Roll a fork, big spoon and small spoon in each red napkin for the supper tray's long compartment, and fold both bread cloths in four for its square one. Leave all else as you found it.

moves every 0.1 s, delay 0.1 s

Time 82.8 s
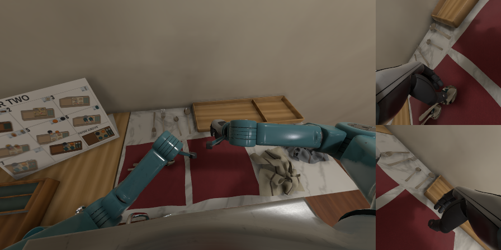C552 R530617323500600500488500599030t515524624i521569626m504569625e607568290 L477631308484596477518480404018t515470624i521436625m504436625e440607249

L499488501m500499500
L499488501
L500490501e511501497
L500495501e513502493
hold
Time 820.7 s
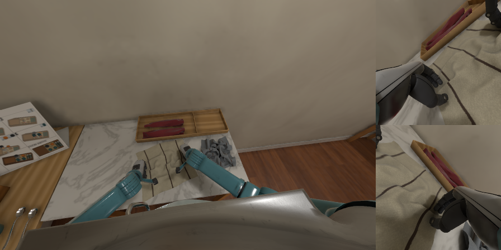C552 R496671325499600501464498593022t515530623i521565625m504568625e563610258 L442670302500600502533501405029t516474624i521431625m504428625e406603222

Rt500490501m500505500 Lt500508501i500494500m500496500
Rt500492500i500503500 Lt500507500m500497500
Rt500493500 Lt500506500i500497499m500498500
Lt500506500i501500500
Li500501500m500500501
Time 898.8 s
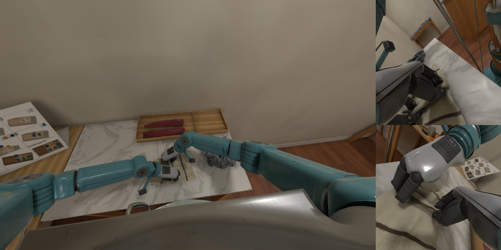C552 R476670317498600500402498482000t516545622i523555625m504551623e555592292 L480670294502600500402502482000t516458623i524446624m505447624e400588262

R500499501t503527485 L500498499
R500497500t503528485 L500496500
R500494500 L500494500
R500492501500500499500 L500493500500500501500
R500492501m501492496 L500492500
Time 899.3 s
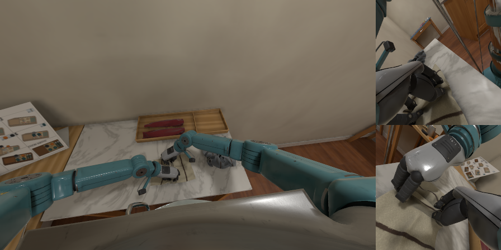C552 R476668317498600500402498482000t516545622i524555625m504552623e556592292 L480668294502600500402502483000t516458623i524446624m505447624e400587262

R500492501500500499500 L500492500500500501500
R500491500 L501491500
R500490501 L501490501
R500488501501501500500 L500488501
R500485502 L499486501501500501500i495520491
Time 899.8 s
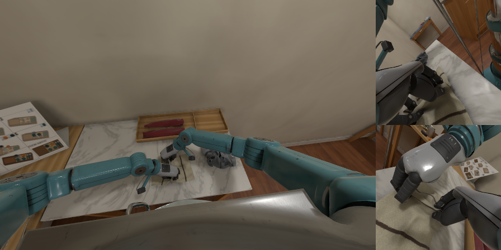C552 R476663317500600501401500483000t516545622i524555625m504552623e559590294 L480663294500600500402500483000t516458623i524446624m505447624e398585262

R501484503501500500500 L500484502502501501500
R500484503502500500500 L501483503
R500484503 L500483503501501500500t504471485i496520490m500509495
R501483503501501500500 L500484502501500500500
R501483503501501500500 L500484502502500500500
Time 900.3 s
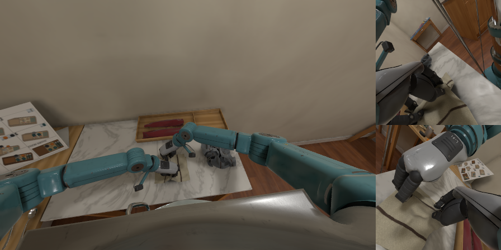C552 R476654318500600503401500484000t516545622i524555625m504552623e563587297 L480654296500600503401500484000t515458623i522446625m505447624e395583263

R501484504502500500500 L500483504
R501484506502500500500 L501483506502501500500t505470485
R501483509502501501500 L501484508503501500500
R502484512503501501500 L502484511503501501500
R504485514504501500500 L502484514503501501500i497521489m500510495
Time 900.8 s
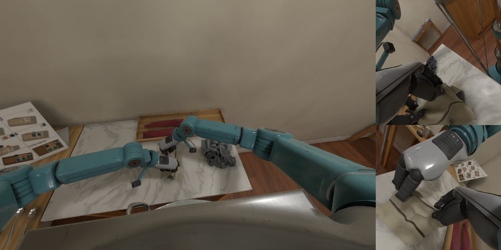C552 R477646322499600507401500485000t516545622i524555625m504552623e565585299 L480646299499600507401500485000t515457623i522445625m505447624e394580264

R504485516504501500500 L503485515503501501500t505471484
R503484516504501501500 L503484515504501500500
R503484515503501501500 L503484515504501500500
R504485515503501500500e504489507 L502485515503501500500
R504486515503501500500 L502486514503501501500
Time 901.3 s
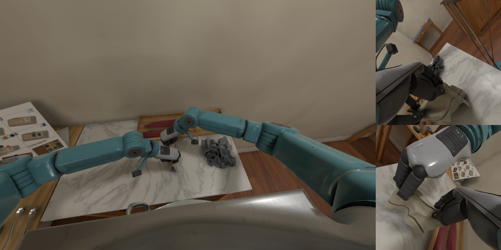C552 R478638330498599513401500486000t516545622i524555625m504552623e568581302 L482638307499599514401500487000t515457623i523446625m505447624e395577269

R503489512503501500500 L502488511503501501500
R501492508 L502492507
R500496504501500500500 L501496504501500500500
R500499502
hold
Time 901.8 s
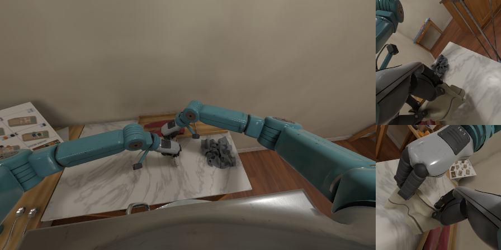C552 R479633335498599517401500487000t516545622i524555625m504552623e569578304 L482634312498599517401500488000t515457623i523446625m505447624e396575272

hold
hold
R500500500
hold
hold
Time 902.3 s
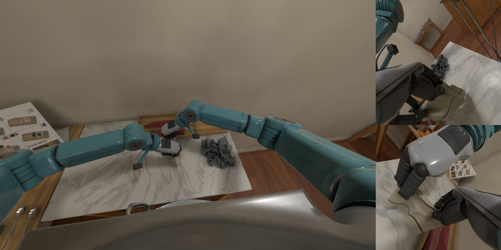C552 R479633335498599517401500487000t516545622i524555625m504552623e569578304 L482634312498599517401500488000t515457623i523446625m505447624e396575272

R500499503 L500499502
R500498506501500500500 L500498505
R499497510 L499496510501500500500
R498496514 L499495514
R498494518501499500500 L499494518501499500500
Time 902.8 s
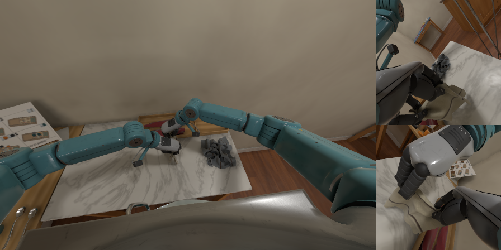C552 R479632339498598517401500487000t516545622i524555625m504552623e567577305 L482632316498598518401500488000t515457623i523446625m505447624e397574273

R498493521502499500500 L499493521502499500500
R498493522502499501500 L499492521502499500500
R498493522502499500500 L499492521502499500500
R498493522502499500500 L498493521502499500500
R498493521 L498493521501499500500
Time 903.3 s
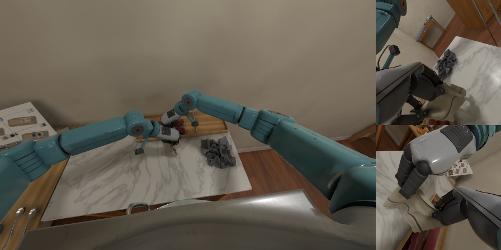C552 R478629349498598520401501485000t516545622i524555625m504552623e562574307 L481629326497598520401500486000t515457623i523446625m505447625e399572276

R498494519501499500500 L499494519501499500500
R498495517502499500500 L500494516501499500500
R499496512 L499496512501499500500
R500498508 L499497507e501495504
L500499503501500500500
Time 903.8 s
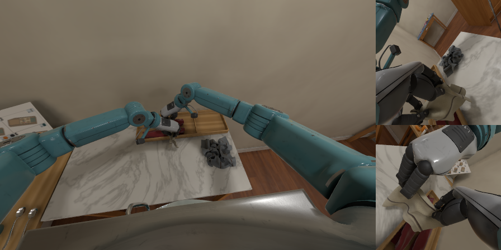C552 R477626357497598522401501484000t516545622i524555625m504552623e557571309 L481626334497598522401501484000t515457623i523445625m505447625e401570280

hold
hold
hold
R500500501
hold
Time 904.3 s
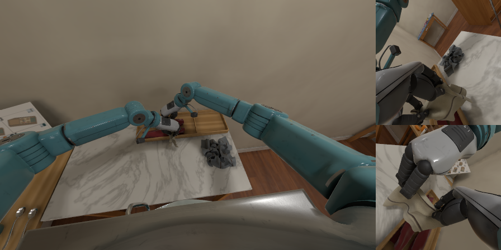C552 R477626358497597522401501484000t516545622i524555625m504552623e556570309 L481626335497597522401501485000t515457623i523445625m505447625e401569281

R500499500e502500502 L500499500e499502501
R500499500e503502503 Le498504501
Re504505503 Le497505502
Re504507504 Le497506502
Re504508504 Le496507503
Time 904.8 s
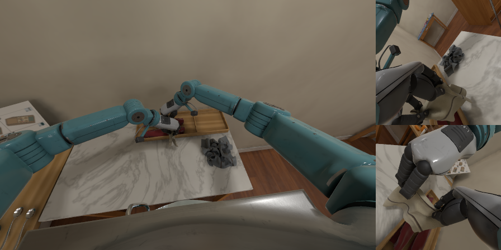C552 R477623357497597522401501484000t516545622i524555625m504552623e557568310 L481623335497597522401501485000t515457623i523445625m505447625e401567281

Re504509505 L500499499e496508503
Re504510505 Le496509503
Re504511505 Le496510504
Re505512506 Le496511504
Re505513507 Le496512505
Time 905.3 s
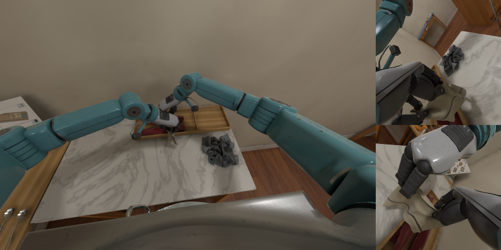C552 R477614356497597522401501484000t516545622i524555625m504552623e559565311 L481614333497597522401501485000t515457623i523445625m505447625e399563281

R500499501e504513507 L500499500e496513506
Re504513507 Le497513506
Re504513507 Le497512506
Re503513507 Le497512506
Re503512507 Le497512506
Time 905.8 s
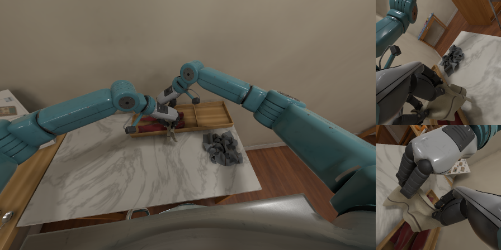C552 R478602353497597522401501484000t516545622i524555625m504552623e562560312 L481602331497597522401501484000t515457623i523445625m505447625e398558281

Re503512507 Le498512506
Re502512507 Le498512506
R500500500e502512507 Le498512507
Re502512507 Le498512507
Re501512507 Le498512507
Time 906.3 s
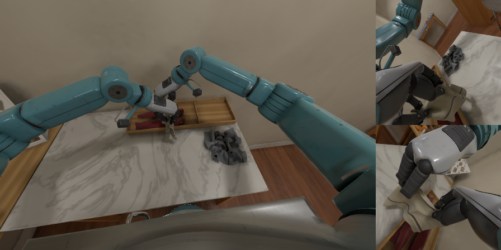C552 R478591350497597522401501484000t516545622i524555625m504552623e564555313 L482591327497597522401501484000t515457623i523445625m505447625e397553281

Re501512507 Le499511507
Re500510506 L500500500e499509506
Re500508505 Le499508505
R500500500e500506504 L500501499e499506504
R500502500e500506504 Le500506504
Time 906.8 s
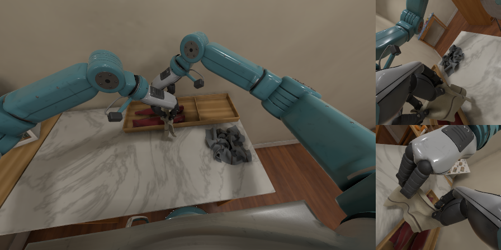C552 R478582347497597522401501484000t516545622i524555625m504552623e565552313 L482582325497597522401501485000t515457623i523445625m505447625e396549282

Re500504503
hold
hold
hold
hold
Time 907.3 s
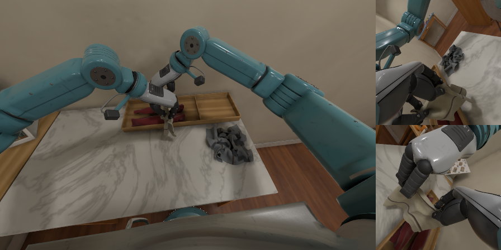C552 R478579346497597522401501484000t516545622i524555625m504552623e565551313 L482579324497597523401501485000t515457623i523445625m505447625e396549282

hold
hold
hold
B502494498
B506481495
B511466491
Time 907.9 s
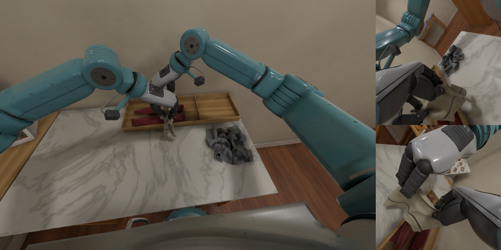C552 R479579347497597522401501484000t516545622i524555625m504552623e566551314 L482579324497597522401501485000t515457623i523445625m505447625e397549282

B514457488
B515456488
L500500500 B512463490
B508477494
hold
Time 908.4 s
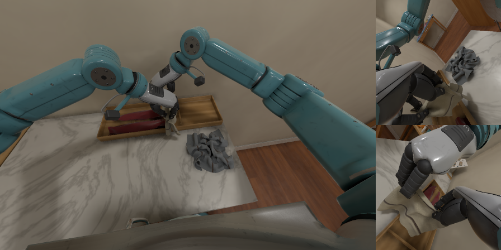C552 R478580346497598522401500484000t517545622i524555625m504552623e565551313 L482580324497597522401500485000t515457623i523445625m505447625e397549282

hold
hold
hold
hold
hold
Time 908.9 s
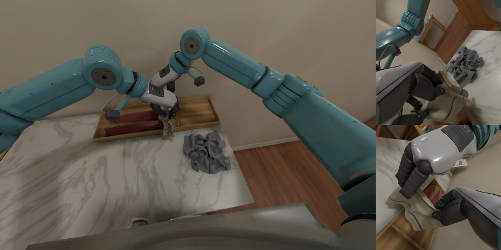C552 R478579346497597522401501484000t517545622i524555625m504552623e565551313 L482580324497597522401501485000t515457623i523445625m505447625e397549282

hold
R500500500
hold
hold
hold
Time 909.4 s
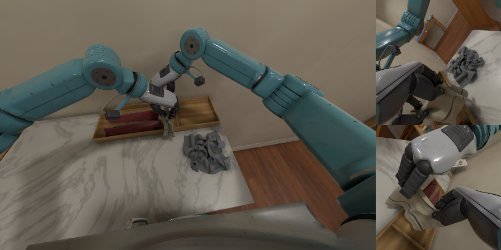C552 R478579346497597522401501484000t517545622i524555625m504552623e565551313 L482580324497597522401501485000t515457623i523445625m505447625e397549282

R499501504 L499500503
R499501508 L499501508
R497501514 L498501514
R496502520 L496502519
R495502523 L495502523
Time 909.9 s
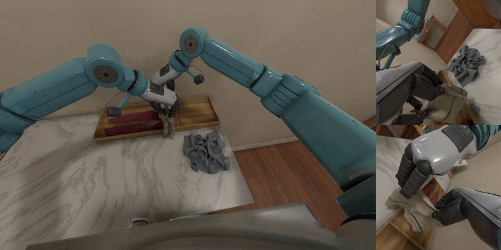C552 R478580350497598522401501484000t517545622i524555625m504552623e563550313 L482580327497597522401501485000t515457623i523445625m505447625e397549283

R496502525 L496502524500499500500
R496501525 L496501525
R495502525 L496502525
R495503524501499501500 L496502523
R496504522 L496503522
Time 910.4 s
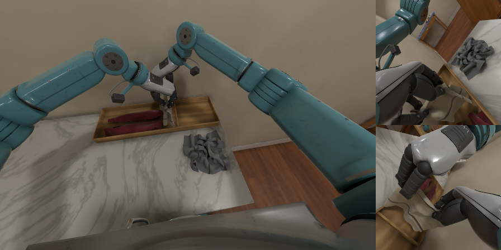C552 R475581362497598521401500484000t516545622i524555625m504552623e552547313 L479581340497598522401501484000t515457623i523445625m505447625e402549286

R498506517 L498506517501499501500
R499509512 L499510511
R501513506 L501513505
R503514503 L502514502500500500500
R507513502 L507513501
